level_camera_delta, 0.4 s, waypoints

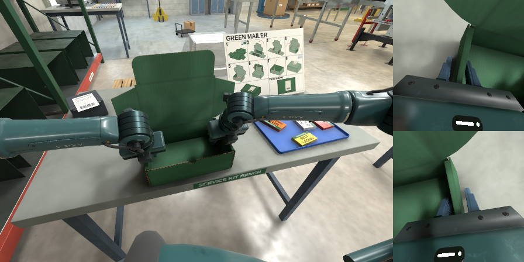R 77 419 426, -12 90 41, 96 0 28, 30. L -153 420 359, -12 90 43, 96 0 27, 30. Base. Camera 1247, 0 66 75, 100 0 0

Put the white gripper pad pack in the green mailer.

R509445471500500500500 L508448470500500500500 B500500500
